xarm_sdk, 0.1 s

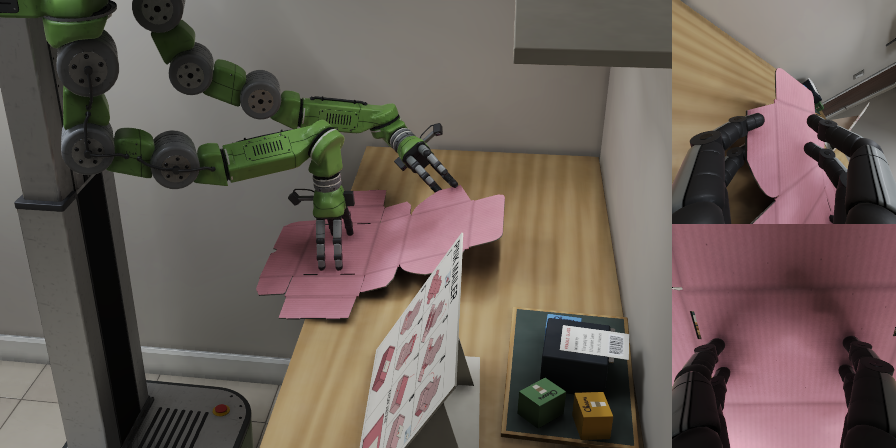R 506 -15 876, 9 0 -100, -1 100 0, 126, tips 19 -74 146, 18 74 147, -18 74 147, -18 -75 147. L 723 148 968, 63 -73 -27, -34 -57 75, 47, tips 18 33 147, 18 -30 146, -18 -39 147, -18 33 147. Base. Camera 863 -1796 1931, -17 86 -48, 98 18 -3
right.set_servo_cartesian([505.8, -15.3, 876.2, -180.0, 5.3, -179.4])
right.set_gripper_position(850)
right.move_thumb(19.5, -73.9, 146.3)
right.move_index(18.4, 74.2, 146.5)
right.move_middle(-18.4, 74.4, 146.5)
right.move_ring(-18.4, -74.9, 146.6)
left.set_servo_cartesian([723.1, 148.2, 968.1, 109.7, -37.6, 28.5])
left.set_gripper_position(314)
left.move_thumb(18.4, 32.7, 146.6)
left.move_index(18.4, -29.8, 146.3)
left.move_middle(-18.4, -38.9, 147.3)
left.move_ring(-18.4, 32.6, 146.9)
base.move(0.0, 0.0, 0.0)

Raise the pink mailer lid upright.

right.set_servo_cartesian([520.1, -15.6, 863.6, -180.6, -0.3, -179.4])
right.set_gripper_position(785)
right.move_thumb(18.3, -65.5, 148.7)
right.move_index(18.4, 68.2, 149.1)
right.move_middle(-18.4, 70.9, 148.0)
right.move_ring(-18.4, -68.6, 148.4)
left.set_servo_cartesian([729.7, 145.1, 976.3, 109.7, -38.7, 27.0])
left.set_gripper_position(338)
left.move_thumb(18.4, 33.1, 146.5)
left.move_index(18.4, -32.9, 146.9)
left.move_middle(-18.4, -26.9, 145.3)
left.move_ring(-18.4, 32.9, 147.0)
base.move(-0.1, 0.0, 0.0)
